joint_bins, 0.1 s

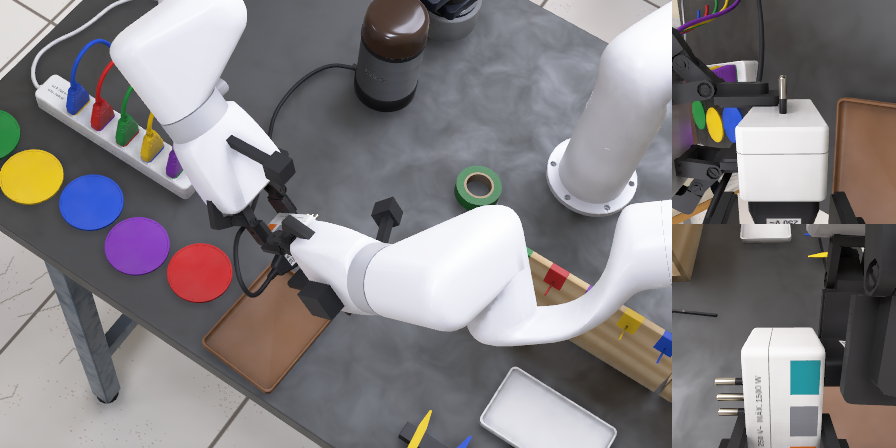R joints 28 25 12 111 63 37 -111, 475 121 126, -9 70 -71, 99 14 1, 34. L joints 98 -59 -93 136 -23 36 -157, 504 189 151, 6 -72 -70, -8 69 -72, 50. Camera 933 574 1313, -38 -29 -88, -70 71 7

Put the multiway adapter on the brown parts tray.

128 128 128 128 128 128 128 43 124 128 131 128 129 132 127 143
